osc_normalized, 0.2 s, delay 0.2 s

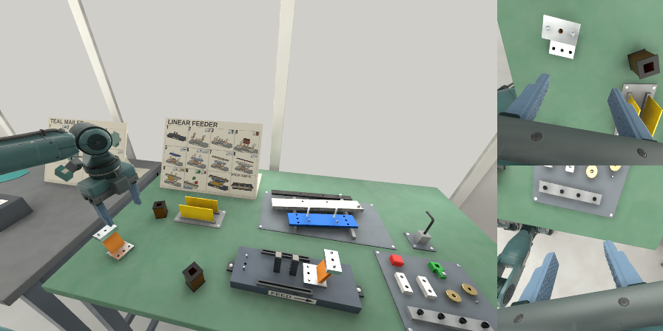R 328 -410 230, -1 1 -100, 43 -90 -1, 58. L 422 425 142, 0 0 -100, 98 -21 0, 74. Base. Head 11 31. Camera 118 18 513, 84 17 -52, 20 -98 0

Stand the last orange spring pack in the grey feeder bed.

[0.000, 0.000, 0.000, 0.000, 0.000, 0.000, -0.05, 0.000, 0.000, 0.000, 0.000, 0.000, 0.000, -0.35, -0.046, 0.128, 0.000, 0.000, 0.000]
